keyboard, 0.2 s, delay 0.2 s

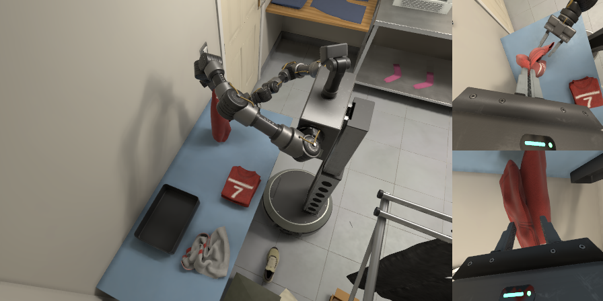R -42 1322 1097, -91 38 -16, 18 0 -98, 50. L -133 1087 1065, 17 91 39, 54 25 -81, 3. Base. Camera 1573, -5 85 52, 100 6 0

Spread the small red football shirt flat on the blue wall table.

R> a4 f1 s1 e1 x21 L> x3
